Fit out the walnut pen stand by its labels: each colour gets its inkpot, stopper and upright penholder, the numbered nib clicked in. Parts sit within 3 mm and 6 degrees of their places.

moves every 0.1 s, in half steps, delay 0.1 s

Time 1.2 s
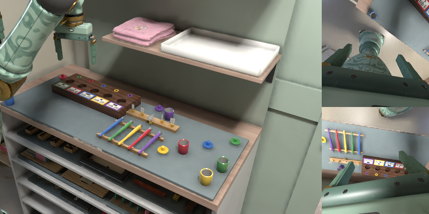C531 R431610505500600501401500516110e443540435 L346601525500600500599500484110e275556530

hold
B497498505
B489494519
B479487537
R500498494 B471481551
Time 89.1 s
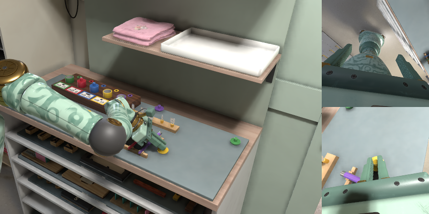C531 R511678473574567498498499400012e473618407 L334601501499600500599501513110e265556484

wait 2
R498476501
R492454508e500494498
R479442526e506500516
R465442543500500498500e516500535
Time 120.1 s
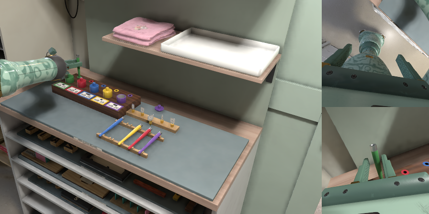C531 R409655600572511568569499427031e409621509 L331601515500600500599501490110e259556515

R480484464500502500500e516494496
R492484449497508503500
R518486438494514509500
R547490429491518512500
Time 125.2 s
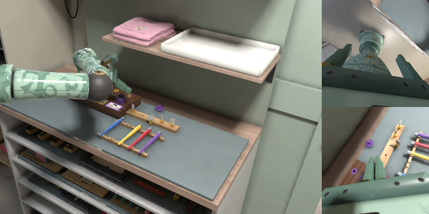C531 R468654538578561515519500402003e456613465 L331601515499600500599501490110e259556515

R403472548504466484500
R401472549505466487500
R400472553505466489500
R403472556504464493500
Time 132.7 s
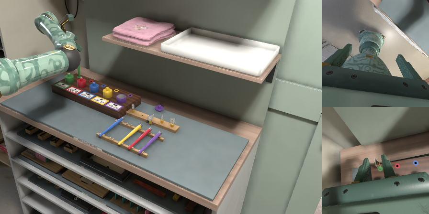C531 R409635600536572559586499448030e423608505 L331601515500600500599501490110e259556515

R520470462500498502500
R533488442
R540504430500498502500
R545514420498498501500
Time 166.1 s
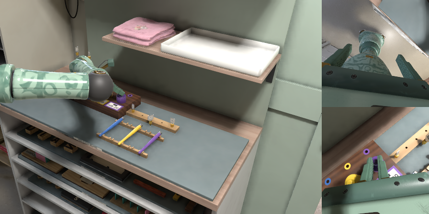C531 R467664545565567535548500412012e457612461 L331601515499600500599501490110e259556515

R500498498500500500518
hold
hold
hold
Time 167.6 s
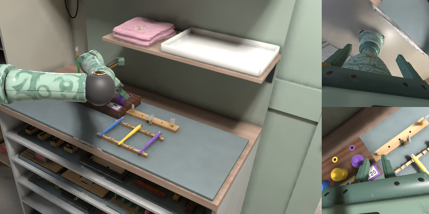C531 R473660524543584532561499421030e462601436 L331601515500600500599500490110e259556515

R530514415479482526500
R532512415477482525500
R534512416478482523500e492488451
R537512419476482523500
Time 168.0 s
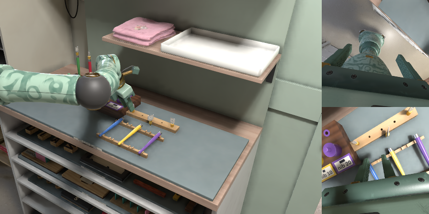C531 R478662508525594524570500429030e460596423 L331601515500600500599500490110e259556515

R539512419476482523500
R541510418474482520500
R543512418475482518500
R543518420475482518500
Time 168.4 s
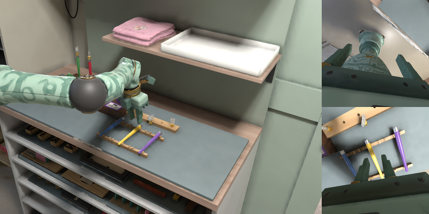C531 R488665489506599508580500440030e459595419 L331601515500600500599500490110e259556515

R538526431475484516500
R531534444481488512500
R519534464488492507500
R509528482
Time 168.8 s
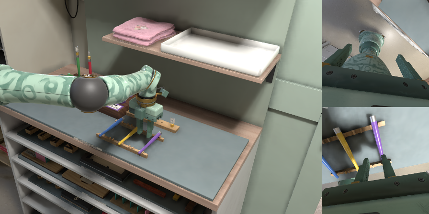C531 R495671477497600496585501447030e460596422 L331601515500600500599501490110e259556515

R501516494
R500506498498500500500
hold
R500498500
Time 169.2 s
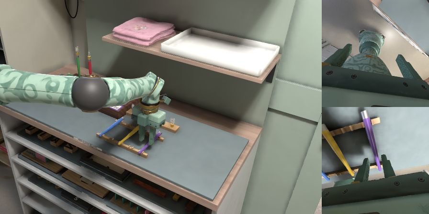C531 R495674476496600493585500448030e460597423 L331601515500600500599501490110e259556515

R501498502
R512502517
R524508537500498500500
R528516544
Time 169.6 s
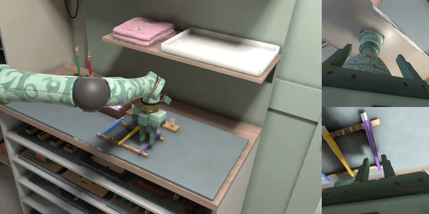C531 R497674479496600494585500448030e461598428 L331601515500600500599501490110e259556515

R527522542
R520522534
R515520524
R507512512
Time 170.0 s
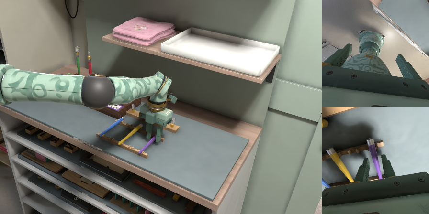C531 R502679487495600493586501449030e462603438 L331601515500600500599501490110e259556515

hold
hold
hold
hold
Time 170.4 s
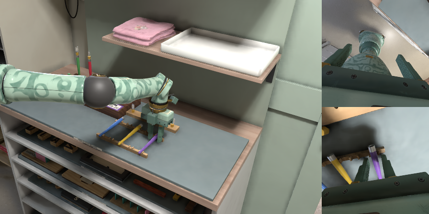C531 R503680488496600493586500449030e462603438 L331601515500600500599501490110e259556515

R500500500500498500470
hold
hold
hold
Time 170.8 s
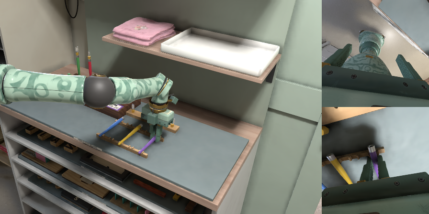C531 R503680488496600493586500449013e462604438 L331601515499600500599501490110e259556515

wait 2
R497478503502500499500
R491456510505500497500
R473446526512500493500
R454448542519500488500
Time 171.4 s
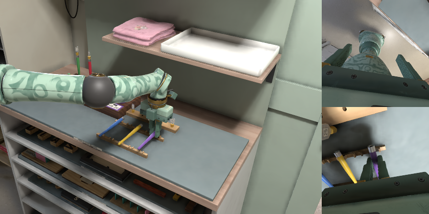C531 R500673491499600498586500449013e462601434 L331601515499600500599501490110e259556515

R441450555527500484500
R433452563531500483500
R430454565533500484500
R430454567533500484500e496498474
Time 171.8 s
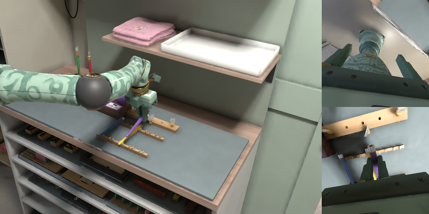C531 R487663503511598518586499449013e461597426 L331601515499600500599501490110e259556515

R430456565533500482500
R432458565532500481500
R434458566532500481500
R436458566533500482500
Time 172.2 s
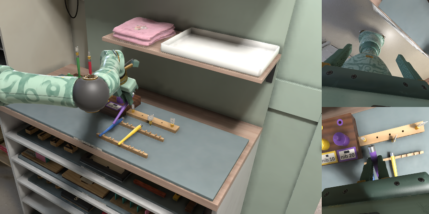C531 R473654517525588540586499449013e460597424 L331601515499600500599501490110e259556515

R440458567533500482500
R442460566533498482500
R444462568533498482500
R446462569532500481500
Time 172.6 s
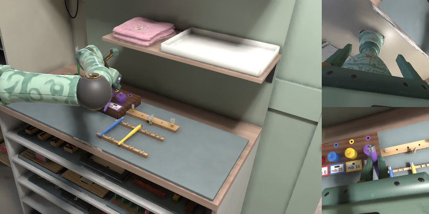C531 R460646532536572559586499449013e461599431 L331601515499600500599501490110e259556515

R449464570532500481500
R451466570533500482500
R455468571533500482500
R457470574533500482500e491522578
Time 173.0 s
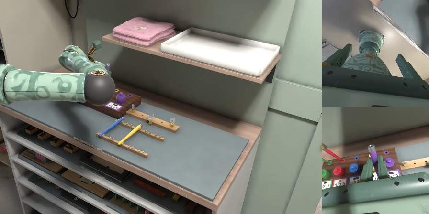C531 R450639547544552573586499449013e461604445 L331601515499600500599501490110e259556515

R463472575532500479500
R464474578532500479500
R466486576532500481500
R469496575531500483500
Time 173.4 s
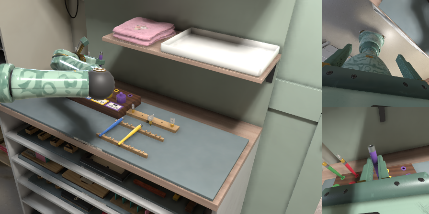C531 R442634564550527582585499448013e457610462 L331601515499600500599501490110e259556515

R475522560526500486500
R481544543519500488500
R490546522510500492500
R496536507
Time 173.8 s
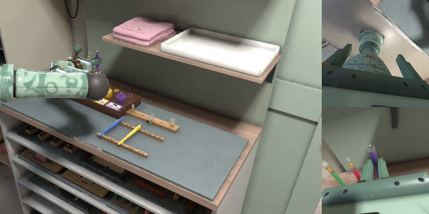C531 R438641574552510585585499448013e452618472 L331601515499600500599501490110e259556515

R500518500
R500506498
hold
R500500498
hold
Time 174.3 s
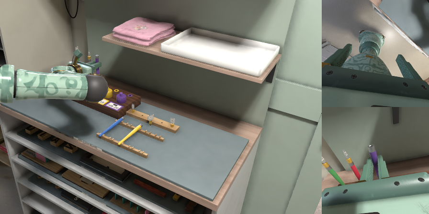C531 R438644574552510585585499448013e451619472 L331601515499600500599501490110e259556515

hold
hold
R500498498
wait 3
R508500510
R517502523
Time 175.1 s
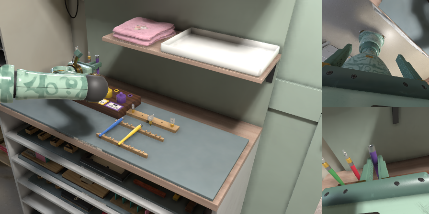C531 R440644575552510585585499448013e451619472 L331601515500600500599501490110e259556515

R519502530
R518502527
R510502517
R503504505
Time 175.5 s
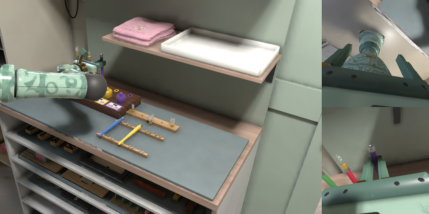C531 R443645580552510585585499448013e450619475 L331601515499600500599501490110e259556515

R498508500
R499512498
R500514498
R500512500
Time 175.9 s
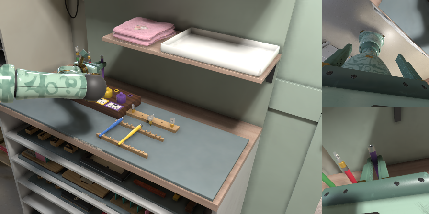C531 R443647580552510585585499448013e450620475 L331601515500600500599501490110e259556515

R500508500
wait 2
R499498498
R499500498
R498518500e497502505
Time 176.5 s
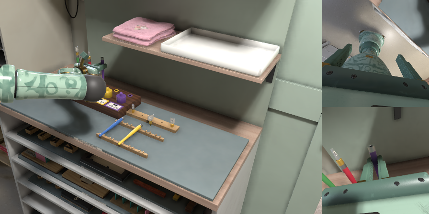C531 R443648580552510585585499448013e449621475 L331601515499600500599501490110e259556515

R498534500e492508508
R500532500
R500524498
hold
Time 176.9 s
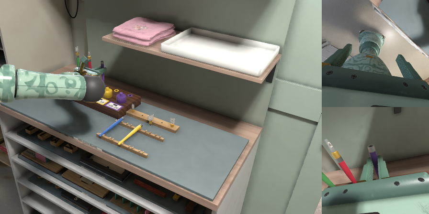C531 R443654580552510585585499448013e448623476 L331601515499600500599501490110e259556515

hold
hold
hold
R500500500500500500518
hold
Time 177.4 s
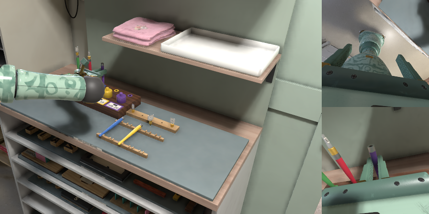C531 R443655580552510585585499448017e448623476 L331601515499600500599501490110e259556515

hold
R499498498
hold
hold
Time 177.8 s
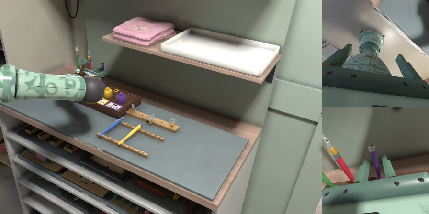C531 R443655580552510585585499448031e448623476 L331601515500600500599501490110e259556515

R499498498
R490492483
R486484466500502500500
R504486451497508503500
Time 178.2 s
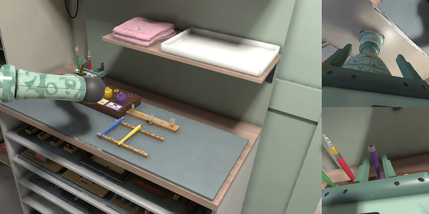C531 R441654578552510585585499448031e449623474 L331601515499600500599501490110e259556515

R531494444493516504500
R554502439490522508500
R571508439487526509500
R582510436487530511500
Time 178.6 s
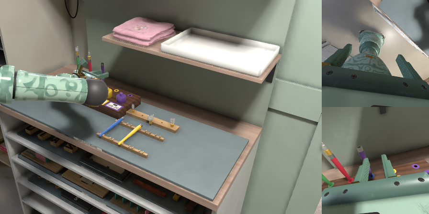C531 R449653566561517577578499438031e454620466 L331601515500600500599501490110e259556515

R587512433486532513500
R592512430486532515500e520472462
R594514431488534516500e517472465
R594514431487534517500
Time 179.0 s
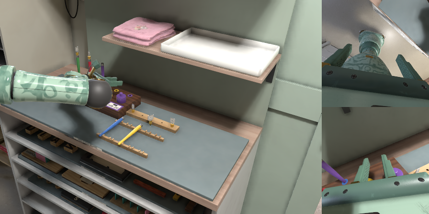C531 R470657550576532556560499420031e458615458 L331601515500600500599500490110e259556515

R592514428487534517500
R593514426489534518500
R592514428491534518500
R592514428491532518500
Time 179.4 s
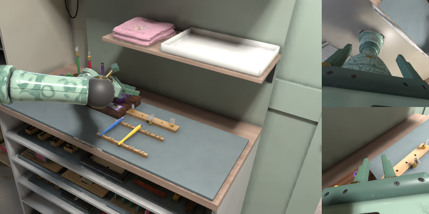C531 R487659536582545537541499409031e460611450 L331601515500600500599500490110e259556515

R592514428493532519500
R590512428495532521500
R585512431495532519500
R578510437496530517500
